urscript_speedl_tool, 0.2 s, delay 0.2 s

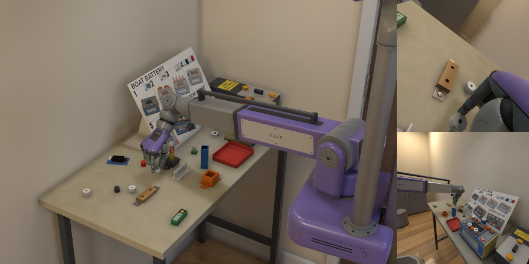R -139 1196 1805, 1 100 0, -66 0 -75, 2, tips 15 31 121, 16 65 122, 7 32 75, -8 29 68, -16 30 59. Base. Camera 1245, 0 50 86, 100 0 0

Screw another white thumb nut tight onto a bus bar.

speedl(in_tool([0.011, -0.074, -0.072, -0.03, -0.03, 0.17]), a=5)
rq_move(255)
set_thumb([0.000, 0.000, 0.000])
set_index([0.000, 0.000, 0.000])
set_middle([-0.001, 0.002, -0.007])
set_ring([0.001, 0.002, -0.010])
set_little([0.000, 0.000, 0.000])
set_base([0.000, 0.000, 0.00])
